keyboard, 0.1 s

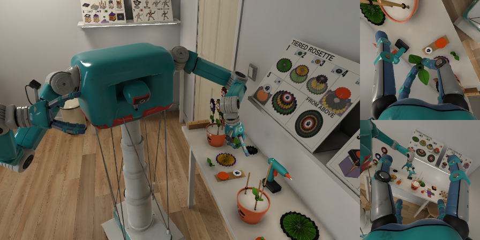R -296 376 654, 94 7 34, 29 37 -88, 126, tips 0 -73 123, 72 0 123, 0 72 123, -72 0 123. L 265 691 912, 27 96 -1, -90 25 -35, 10, tips 0 12 123, 81 0 120, 0 -11 123, -76 0 122. Base. Camera 953, 1 52 85, 100 -1 0

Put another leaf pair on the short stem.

L> d4 f1 s22 q2 j2 x10
